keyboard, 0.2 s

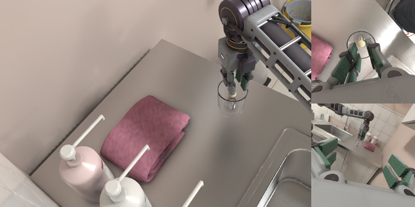R 354 522 995, -41 7 -91, -91 -12 40, 112. L 119 642 473, 1 100 0, 95 -1 30, 23. Camera 770, -11 83 55, 99 14 0

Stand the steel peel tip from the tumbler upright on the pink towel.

L> a3 f9 w2
